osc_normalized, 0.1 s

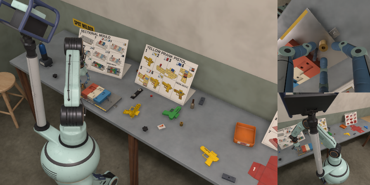R 373 360 57, -3 2 -100, 94 33 -2, 38, tips 0 -27 146, 23 14 147, -24 14 147. Base. Camera -671 -901 1444, 59 43 -68, 58 -81 0

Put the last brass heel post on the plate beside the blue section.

[0.010, -0.059, 0.136, 0.001, -0.002, -0.028, 0.42, 0.000, -0.008, 0.001, 0.012, 0.005, 0.000, -0.008, 0.004, 0.001, 0.000, 0.000, 0.000]
